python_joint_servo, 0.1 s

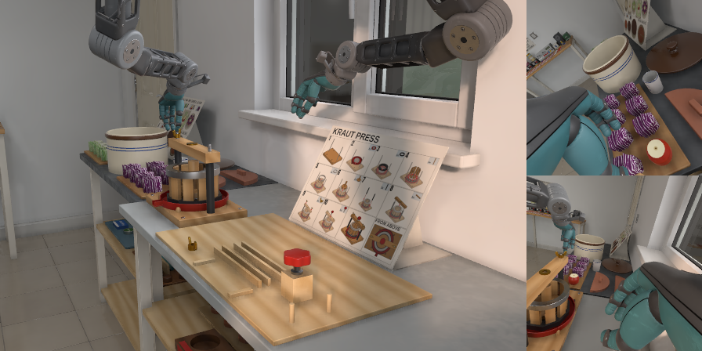R joints 0 41 -39 113 41 -32 17, 399 -67 312, -3 45 -89, 87 45 20, 20, tips 15 29 124, 23 64 125, 6 64 126, -10 40 66. L joints 19 20 -18 70 -9 -64 63, 597 369 232, 0 1 -100, -71 -70 0, 48, tips 11 -16 124, 24 -80 126, 6 -79 125, -10 -40 66. Torso joints 761. Base. Camera -1045 -233 466, 96 18 -22, 18 -98 0
right.servo_j([-0.009, 0.714, -0.685, 1.979, 0.707, -0.559, 0.304])
right.gripper.move(0.020)
right.move_thumb(0.015, 0.029, 0.124)
right.move_index(0.023, 0.064, 0.125)
right.move_middle(0.006, 0.064, 0.126)
right.move_ring(-0.010, 0.040, 0.066)
left.servo_j([0.331, 0.342, -0.315, 1.222, -0.161, -1.119, 1.099])
left.gripper.move(0.048)
left.move_thumb(0.011, -0.016, 0.124)
left.move_index(0.024, -0.080, 0.126)
left.move_middle(0.006, -0.079, 0.125)
left.move_ring(-0.010, -0.040, 0.066)
torso.move(0.761)
base.move(0.000, 0.000, 0.000)

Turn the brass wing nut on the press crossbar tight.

right.servo_j([-0.009, 0.716, -0.686, 1.980, 0.708, -0.558, 0.304])
right.move_index(0.024, 0.063, 0.125)
right.move_middle(0.006, 0.065, 0.126)
left.servo_j([0.289, 0.333, -0.334, 1.291, -0.172, -1.135, 1.094])
left.move_thumb(0.015, -0.017, 0.124)
left.move_middle(0.006, -0.079, 0.126)
left.move_ring(-0.010, -0.041, 0.066)
